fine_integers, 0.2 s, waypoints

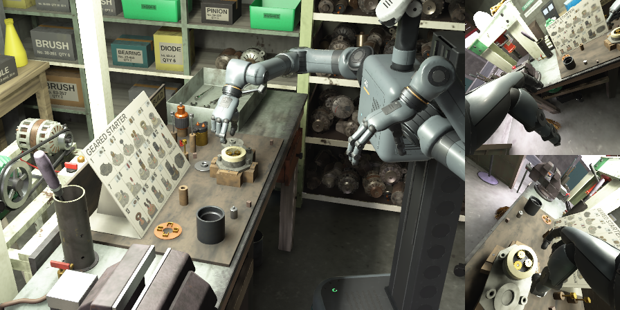R 559 -109 945, 3 0 -100, 54 84 2, 35, tips 17 10 116, 27 79 112, 6 44 75, -13 40 66. L 248 422 1176, 0 1 -100, -100 0 0, 96, tips 17 13 122, 29 -106 123, 6 -107 125, -18 -107 121. Base. Camera 677 1584 1848, -7 -87 -49, -100 8 -1
55889,-10896,94536,8714,29860,122,3513,1711,963,11586,2680,7859,11195,560,4394,7506,-1309,3997,6641,24846,42235,117562,-22203,22198,118,9600,1692,1267,12195,2906,-10600,12348,560,-10692,12459,-1799,-10700,12100,0,0,0

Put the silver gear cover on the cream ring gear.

56912,-11479,93625,10136,29405,97,2326,1711,2063,10786,2680,7559,10895,560,4392,7494,-1321,3990,6644,24839,42238,117562,-22203,22199,118,9600,1692,1266,12196,2906,-10599,12349,560,-10691,12459,-1799,-10700,12100,3,-1,0
